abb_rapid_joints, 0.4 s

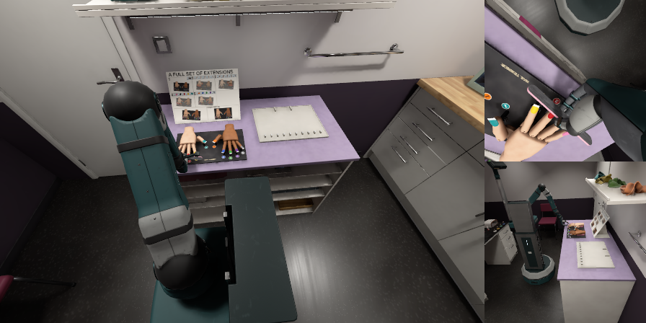R joints 76 39 124 -16 -161, 170 -525 55, 4 -94 -35, 17 35 -92, 12, tips 14 32 124, 20 59 125, 3 59 125. Torso joints 656. Base. Head -95 52. Camera -67 98 781, -6 -62 -78, -100 9 0
MoveAbsJ [75.6,38.6,123.7,-16.0,-161.4], vmax, fine, tool0;
g_MoveTo 12.1;
Set_thumb [14.1,32.2,123.5];
Set_index [19.7,59.0,125.1];
Set_middle [3.2,59.5,124.8];
Set_torso [656.0];
Set_base [0.0,0.0,0.0];
Set_head [-95.1,51.6];

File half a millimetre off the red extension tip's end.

MoveAbsJ [77.8,39.0,124.4,-17.2,-161.1], vmax, fine, tool0;
g_MoveTo 0.4;
Set_thumb [16.5,57.0,113.6];
Set_index [19.7,41.7,118.1];
Set_middle [4.0,51.1,120.9];
